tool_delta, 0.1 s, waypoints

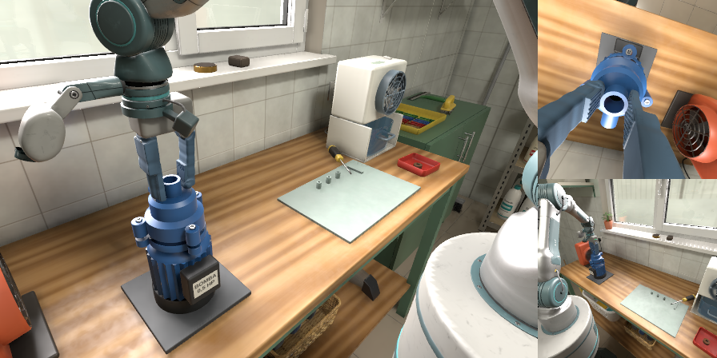R -166 283 444, 0 100 1, -74 0 -67, 33. Base. Camera 539, 2 50 86, 100 -3 0

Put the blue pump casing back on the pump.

R499500504501500498467 B500500500
